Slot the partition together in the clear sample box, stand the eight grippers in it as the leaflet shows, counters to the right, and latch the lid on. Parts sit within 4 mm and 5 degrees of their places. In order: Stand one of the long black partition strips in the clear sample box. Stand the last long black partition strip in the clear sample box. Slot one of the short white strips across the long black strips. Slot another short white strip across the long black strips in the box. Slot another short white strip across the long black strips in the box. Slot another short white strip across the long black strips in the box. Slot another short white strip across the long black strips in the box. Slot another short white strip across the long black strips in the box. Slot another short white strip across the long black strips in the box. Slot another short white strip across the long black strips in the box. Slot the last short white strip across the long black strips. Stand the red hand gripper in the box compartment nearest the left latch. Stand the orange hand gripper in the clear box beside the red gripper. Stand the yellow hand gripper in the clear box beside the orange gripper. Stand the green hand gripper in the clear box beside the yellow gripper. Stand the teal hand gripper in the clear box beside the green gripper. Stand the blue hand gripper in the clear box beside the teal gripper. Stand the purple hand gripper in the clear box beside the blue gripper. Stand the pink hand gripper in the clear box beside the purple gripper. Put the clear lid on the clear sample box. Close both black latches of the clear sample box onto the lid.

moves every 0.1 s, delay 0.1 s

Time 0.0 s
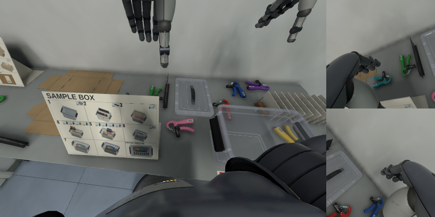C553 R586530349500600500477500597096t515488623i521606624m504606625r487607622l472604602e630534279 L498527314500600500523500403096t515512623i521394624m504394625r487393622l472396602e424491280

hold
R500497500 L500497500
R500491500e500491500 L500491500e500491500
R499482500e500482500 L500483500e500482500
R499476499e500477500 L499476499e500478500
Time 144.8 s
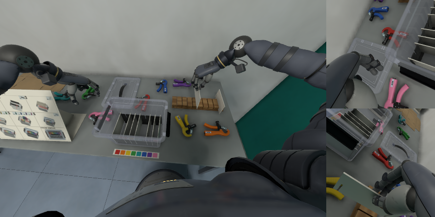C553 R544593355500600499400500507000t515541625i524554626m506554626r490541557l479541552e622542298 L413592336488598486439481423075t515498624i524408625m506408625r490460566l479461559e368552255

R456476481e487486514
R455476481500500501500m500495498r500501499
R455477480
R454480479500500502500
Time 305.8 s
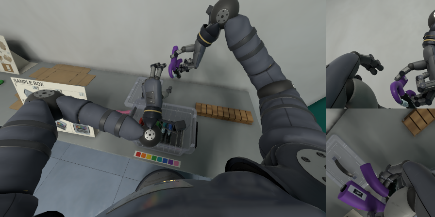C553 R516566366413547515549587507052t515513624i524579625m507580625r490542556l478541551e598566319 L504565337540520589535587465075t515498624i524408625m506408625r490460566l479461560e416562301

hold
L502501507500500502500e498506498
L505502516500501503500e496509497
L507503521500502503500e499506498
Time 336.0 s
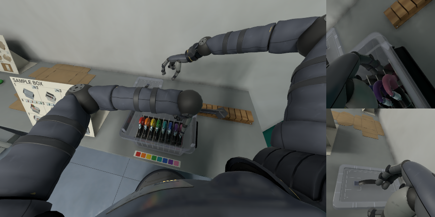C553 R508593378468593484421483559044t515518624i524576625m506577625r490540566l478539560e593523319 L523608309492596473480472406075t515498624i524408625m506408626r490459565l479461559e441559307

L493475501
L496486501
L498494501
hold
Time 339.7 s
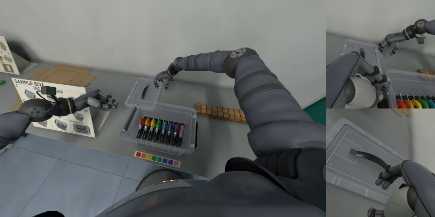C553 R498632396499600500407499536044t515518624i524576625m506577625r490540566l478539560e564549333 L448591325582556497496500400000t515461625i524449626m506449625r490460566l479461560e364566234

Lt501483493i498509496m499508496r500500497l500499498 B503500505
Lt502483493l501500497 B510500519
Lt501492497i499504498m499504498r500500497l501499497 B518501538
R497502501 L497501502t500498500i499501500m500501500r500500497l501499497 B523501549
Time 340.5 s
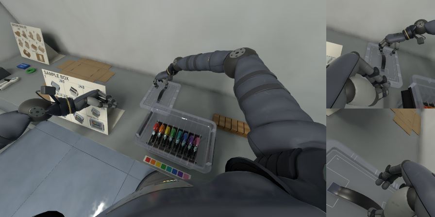C553 R498632396500600500407500536044t515518624i524576625m506577625r490540566l478539560e564548332 L448592324583556497496499400000t515459624i524450626m506450625r490460560l479460554e365565233

R504498498 Lt500496499l500500501
L502499499
R500500501 Lr500500499
Lm500502499
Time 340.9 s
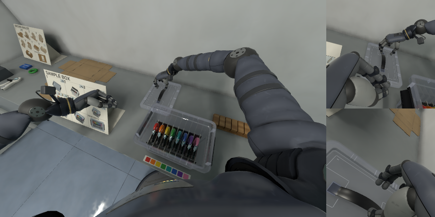C553 R498632396500600500407500536044t515518624i524576625m506577625r490540566l478539560e563549333 L448591325583556497497499400000t515458624i523450625m506450625r490459561l478460556e364566234

hold
hold
hold
Ll501500499
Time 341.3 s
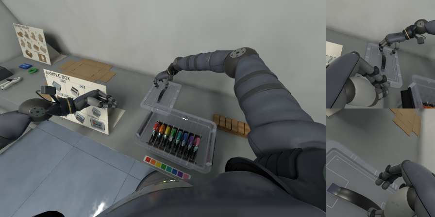C553 R498632396500600500407500536044t515518624i524576625m506577625r490540566l478539560e564548333 L448591325583556497496499400000t515458624i523450625m506450625r490459561l478460555e364566234

hold
R501506500
R503514500
R503521500
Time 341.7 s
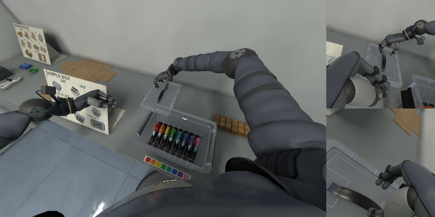C553 R499634396500600500407500536044t515518624i524576625m506577625r490540566l478539560e564549333 L448591325583556497496499400000t515458624i523450625m506450625r490459560l479460555e364566234

R502524500500499500500
R502523500
R501521500
R500516500
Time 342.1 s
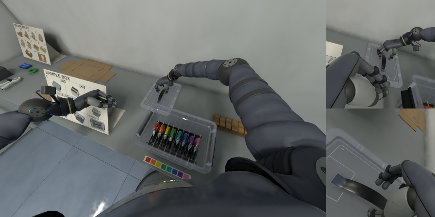C553 R500643396500600500407500536044t515518624i524576625m506577625r490540566l478539560e562557333 L448591325583556497497499400000t515458624i523450625m506450625r490459560l479460555e364566234

R500512500
R500506500
hold
hold
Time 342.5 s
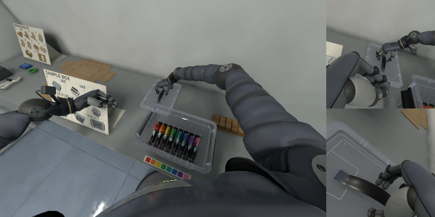C553 R499648396500600500407500536044t515518624i524576625m506577625r490540566l478539560e560561333 L448591325583556497496499400000t515458624i523450625m506450625r490459560l479460555e364566234

hold
R501492500
R501482500
R500474500
R500471499
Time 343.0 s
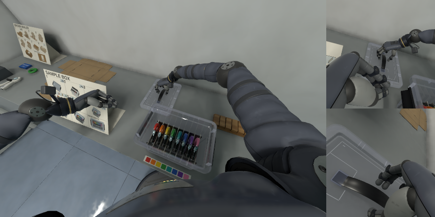C553 R500644396500600500407500536044t515518624i524576625m506577625r490540566l478539560e562558333 L448591325583556497496499400000t515458624i523450625m506450625r490459560l479460555e364566234

R501474500
R501481500
R500490500499500500500
hold
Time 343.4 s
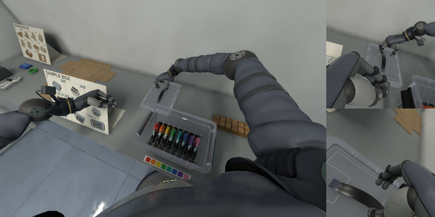C553 R500633396500600500407500536044t515518624i524576625m506577625r490540566l478539560e565549333 L448591325583556497496499400000t515458624i523450625m506450625r490459560l479460555e364566234

hold
hold
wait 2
R498500500
R494500501502499501500
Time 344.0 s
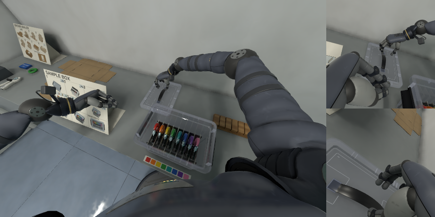C553 R500633396500600500407500536044t515518624i524576625m506577625r490540566l478539560e564550333 L448591325583556497496499400000t515458624i523450625m506450625r490459560l479460555e364566234

R489499502504499503500e496500501
R483499502507498504500e494498501
R478499504509497505500e492502501
R474499505511497506500e490505502
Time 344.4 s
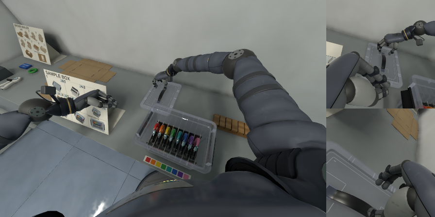C553 R493632398495600507406493533044t515518624i524576625m506577625r490540566l478539560e562550333 L448591325583556497497499400000t515458624i523450625m506450625r490459560l479460555e364566234

R471499507513498506500e488504501
R470499508514500505500e486503500
R471500508516501504500e484504501
R473501509517502502500e483504500
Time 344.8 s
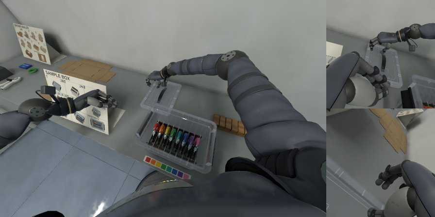C553 R482632401488596523406481529044t515518624i524576625m506577625r490540566l478539560e557551334 L448591325583556497496499400000t515458624i523450625m506450625r490459560l479460555e364566234

R477504508517504499500
R482506507517506495500
R495508507514509493500e487505499
R514505510508511494500e504508500
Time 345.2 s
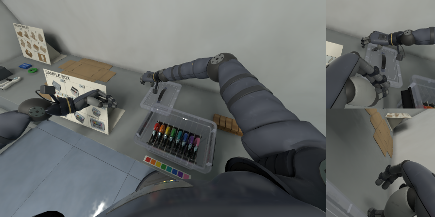C553 R472633406493586550407476529044t515518624i524576625m506577625r490540566l478539560e548553333 L448591325583556497497499400000t515458624i523450625m506450625r490459560l479460555e364565234

R532505511502512494500e519508500
R541507509498512494500e524507500
R543509505495511494500e525506499
R543510502493509493500e526508498
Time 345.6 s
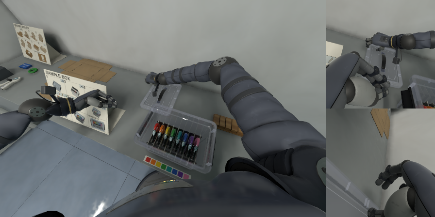C553 R484636410509585552412483543044t515518624i524576625m506577625r490540566l478539560e555556333 L448591325583556497497499400000t515458624i523450625m506450625r490459560l479460555e364566234

R539508500491507494500e525509497
R528504499490506496500e516508498
R517500497489504497500e508507499
R510499494487502498500e506508498
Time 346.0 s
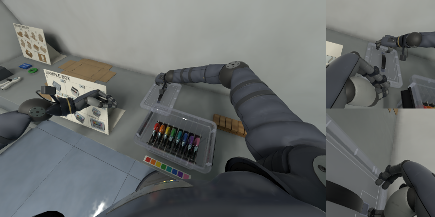C553 R501639409522590537417497556044t515518624i524576625m506577625r490540566l478539560e565560332 L448591325583556497496499400000t515458624i523450625m506450625r490459560l479460555e364565234

R506499491486499500500e505509498
R502497489487497502500e505508498
R500496488487495504500e506507497
R499495487488494506500
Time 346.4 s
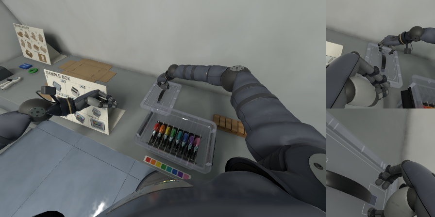C553 R503639405520596518416508554044t515518624i524576625m506577625r490540566l478539560e568564331 L448591325583556497497499400000t515458624i523450625m506450625r490459560l479460555e364566234

R497493488490493507500
R496491489491492507500
R495491491493493507500
R496492492495494507500
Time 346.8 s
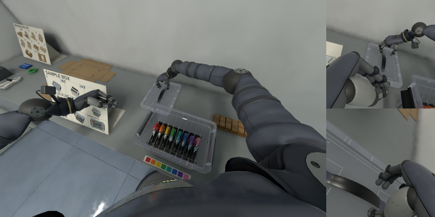C553 R502636400511599506411507544044t515518624i524576625m506577625r490540566l478539560e570566331 L448591325583556497496499400000t515458624i523450625m506450625r490459560l479460555e364566234

R497492494496494506500
R498494496497496504500
R498496497498498503500
hold
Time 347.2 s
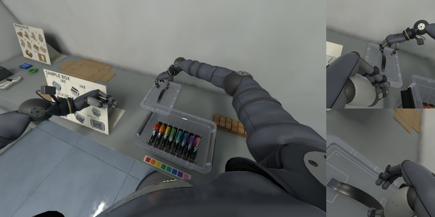C553 R500633397501600500407501536044t515518624i524576625m506577625r490540566l478539560e571568330 L448591325583556497496499400000t515458624i523450625m506450625r490459560l479460555e364566234

hold
hold
R499507500
R499515500500499500500
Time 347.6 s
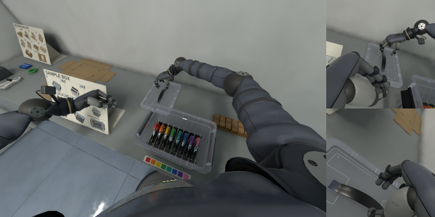C553 R500633396500600500407500536044t515518624i524576625m506577625r490540566l478539560e571568330 L448591325583556497496499400000t515458624i523450625m506450625r490459560l479460555e364566234

R499521500
R500523500e492510499
R500522500e492508499
R500518500
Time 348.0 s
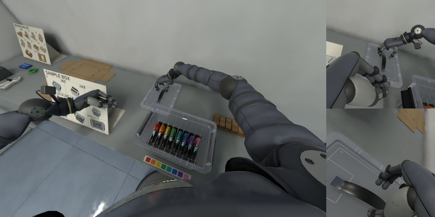C553 R499642396500600500406500535044t515518624i524576625m506577625r490540566l478539560e567573329 L448591325583556497497499400000t515458624i523450625m506450625r490459560l479460555e364566234

R500514500
R500510499
R500506499
hold
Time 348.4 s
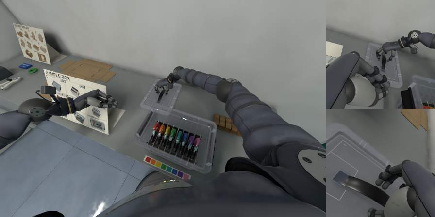C553 R499647396500600500406500535044t515518624i524576625m506577625r490540566l478539560e566575329 L448591325583556497497499400000t515458624i523450625m506450625r490459560l479460555e364566234

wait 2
Rt500506500i500496500m500495500
hold
Ri500496500m500495500
Rt500504500i500496500m500495500
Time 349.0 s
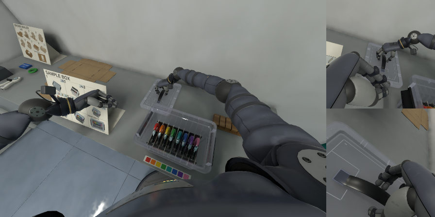C553 R499648396500600500406500535037t515521624i524573625m506573625r490540566l478539560e565576329 L448591325583556497496499400000t515458624i523450625m506450625r490459560l479460555e364566234

Rt500504500i500496500m500495500
Ri500496500m500495500
Rt500504500i500496500m500495500
Rt500504500i500496500m500495500
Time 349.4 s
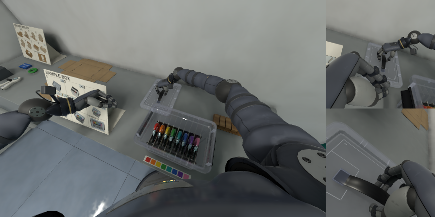C553 R499648396500600500406500535027t515526624i524569625m506567625r490540566l478539560e565576329 L448591325583556497496499400000t515458624i523450625m506450625r490459560l479460555e364566234

Rt500504500i500496500m500495500
Rt500504500i500496500m500495500
Rt499504500i500496500m500495500
Rt499504500i500496500m500495500
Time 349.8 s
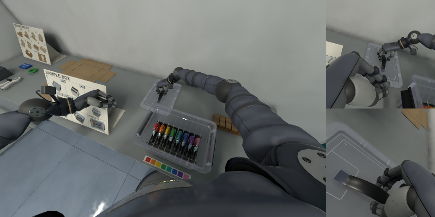C553 R499648396500600500406500535018t516530624i524564625m506561625r490540566l478539560e565575329 L448591325583556497496499400000t515458624i523450625m506450625r490459560l479460555e364566234

Rt499500500i500496500m500495500
Ri500496500m500495500
Rt500498500i500501500m500495500
Rt500502500i499500500m500499500
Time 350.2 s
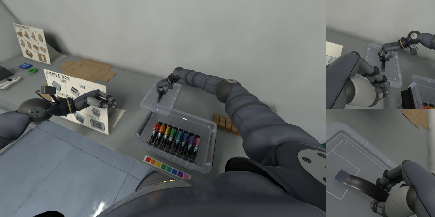C553 R499648396500600500406500535011t515531625i524560625m506555625r490540566l478539560e565576329 L448591325583556497496499400000t515458624i523450625m506450625r490459560l479460555e364566234

Rt501510498i499497499m500498498r500500499l501500499
Rt502517495i499492498m500495496r500500497l501500497
Rt502520493i499490497m499492495
Rm499492496r500500497
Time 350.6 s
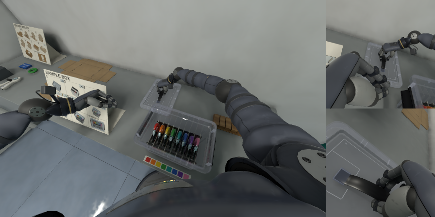C553 R499648396500600500406500535006t515535624i523559625m506553624r490540565l479539559e565576328 L448591325583556497496499400000t515458624i523450625m506450625r490459560l479460555e364566234

R500494500i498490497r500500497l501501497 L496498501
R500486500r500500497 L489494504
R501475500499501501500m500494498r500500497 L479490509498499499500
R501467499496502501500r500500497l500500498 L468485513496499499500
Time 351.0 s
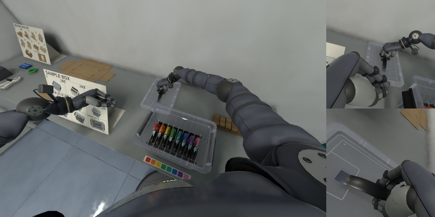C553 R499645396500600500406500535002t515538623i523558625m506551623r490540561l479540555e566574329 L446590325583556497496499400000t515458624i523450625m506450625r490459560l479460555e364565233

R501458499493504501500 L461482516496498499500
R501450496490507502500i499491496r500501497l500500498e509474505 L457480518495498499500
R501446494489509502500e511469504 L456479519495498499500
R500445492489511500500 L456478519495498499500
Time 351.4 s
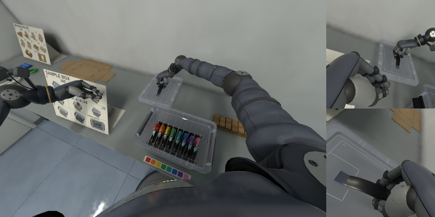C553 R500628395497600490409502541002t515537623i523557625m506551624r491540559l479540553e571566330 L429583332584555495499493400000t515458624i523450625m506450625r490459560l479460555e364564234

R495447488490512499500r499501499l500501499 L458480518495498499500
R488449485492513499500 L460481517495498499500
R480453481494515498500e503468500 L467485513496498499500e502497511
R474457478496516497500r500502499l500501499e497465500 L478489509e502495511
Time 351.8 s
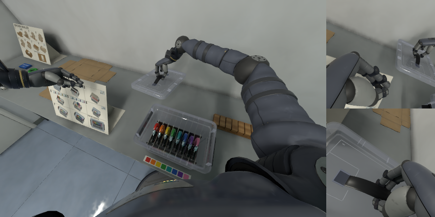C553 R497604390495597477418509556001t514538623i523557624m506551624r490541557l479541552e575552331 L411574340585553494502485401000t515458624i523450625m506450625r490459560l479460555e365562241

R468461476499517497500e492465500 L488494505
R465465474501518496500 L495497502
R464469473503518496500
R463471472505518497500
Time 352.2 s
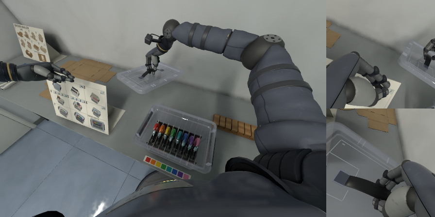C553 R484588380494597477435514575001t514538623i523557624m506551624r490543556l478542551e572537331 L404571343585552493503483401000t515458624i523450625m506450625r490459560l479460555e365561244

R463474471506518497500
R464477472506517497500e467467494
R470482476506513498500
R479488483505509499500
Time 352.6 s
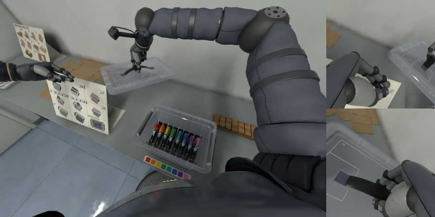C553 R468576368494599487457509590001t514538623i523557624m506551624r490543556l478542551e560523329 L404571343585552494503483401000t515458624i523450625m506450625r490459560l479460555e365561244

R489493491502506499500
R497497497
R500499499500500501500 L501500500
hold
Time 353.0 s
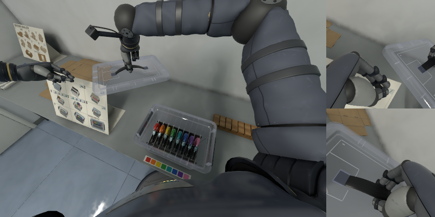C553 R462573363495600492466506594001t514538623i523557624m506551624r490543556l478542551e553518328 L404571343585552494503483401000t515458624i523450625m506450625r490459560l479460555e365561244

hold
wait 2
L500500500
hold
hold
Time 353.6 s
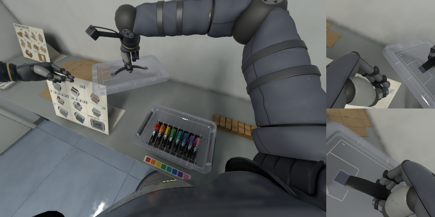C553 R462573363494599492466505594001t514538623i523557624m506551624r490543556l478542551e553519328 L404571343585552494503483401000t515458624i523450625m506450625r490459560l479460555e365562244

hold
B500500495
B500500487
B501500477
R502499501 L502499501 B501500468
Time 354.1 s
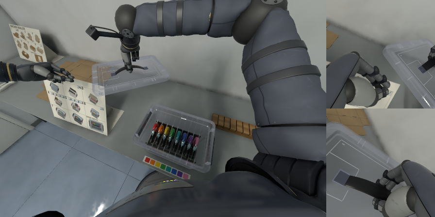C553 R462573363494600492466505594001t514538623i523557624m506551624r490543556l478542551e554519328 L404571343585552494503484401000t515458624i523450625m506450625r490459560l479460555e366562244

B501500460
R502500501 B501500452
L501500500 B501500445
B501500439
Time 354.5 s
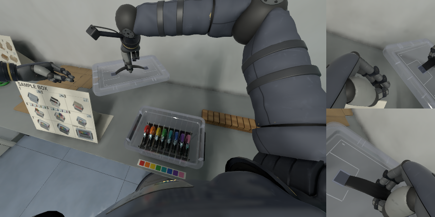C553 R462573363494599492466505594001t514538623i523557624m506551624r490543556l478542551e554519328 L404571343585552494503484401000t515458624i523450625m506450625r490459560l479460555e366562244

B501500433
R502499500500501500500 L501499500 B501500428
B501500424
L501499500500501500500 B501500421
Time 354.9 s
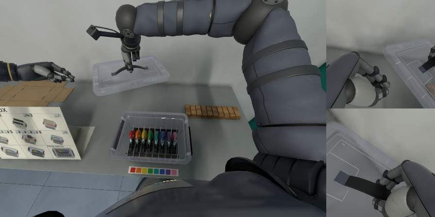C553 R463573363494599492467505594001t514538623i523557624m506551624r490543556l478542551e554519328 L404571343585552494503483401000t515458624i523450625m506450625r490459560l479460555e366562244

B502500420
L501500500500500500500 B502500419
B501500420
Rt503514495i498491497m500495498 B501500421
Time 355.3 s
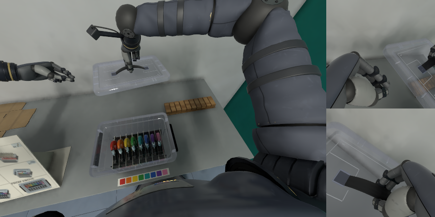C553 R463573363494599492467505594001t514538623i523557624m506551624r490543556l478542551e551519329 L405571344585552493502483401000t515458624i523450625m506450625r490459560l479460555e365562240

B502500423
B502500427
B501500432
B501500437
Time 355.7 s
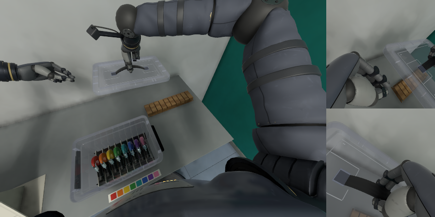C553 R463573363494599492467505594002t515538623i523557624m507551624r490543556l478542551e554519328 L405571344585552493502483401000t515458624i523450625m506450625r490459560l479460555e366562245

L500499498 B501500443
B501500450
R499499499 L499499499 B500500458
B500500466
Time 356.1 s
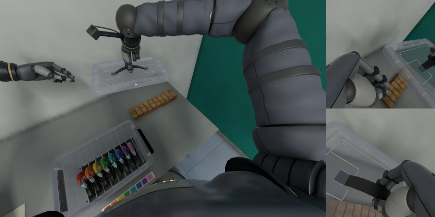C553 R462573363494599492467505594002t515538623i523557624m507551624r490543556l478542551e552519329 L405571343585552493502483401000t515458624i523450625m506450625r490459560l479460555e365562243

B501500475
R499499499 L499500498 B501500485
R498500500 L498500499 B500500494
B494500503
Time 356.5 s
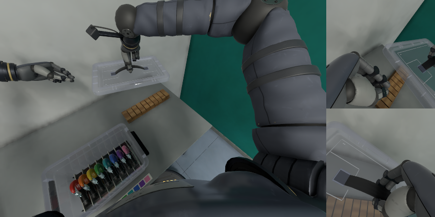C553 R462573363493599492467505594002t515538623i523557624m507551624r490543556l478542551e553519328 L404571343585552493502483401000t515458624i523450625m506450625r490459560l479460555e365562244

R499499498501499499500 B484499513
B472499523
R500496494 L500497494501499500500 B460499529
B451498535
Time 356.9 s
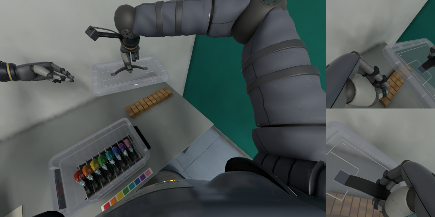C553 R462574363495600492466505594002t515538623i523557624m507551624r490543556l478542551e553518327 L404571343585552493502483401000t515458624i523450625m506450625r490459560l479460555e366562244

L501498496 B444498543
R500499498 B439497546
B436497548
L501499498 B436497549
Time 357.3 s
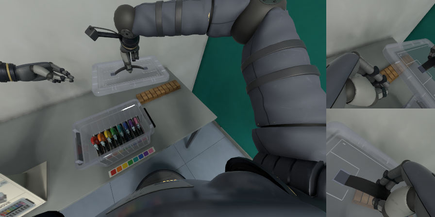C553 R462573363495600493466505594002t515538623i523557624m507551624r490543556l478542551e554518330 L404571343585552494503483401000t515458624i523450625m506450625r490459560l479460555e365562250

R501498499500500501500 B438497546
B443498543
B450498537
R502501503 B459498531
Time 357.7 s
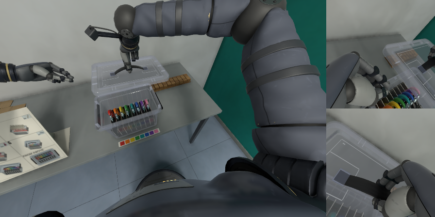C553 R461573363494600493466504594002t515538623i523557624m507551624r490543556l478542551e553519329 L404571343585552494503484401000t515458624i523450625m506450625r490459560l479460555e365562245

B470499523
L500501503 B482499513
R502501504 L502501505 B493500505
hold
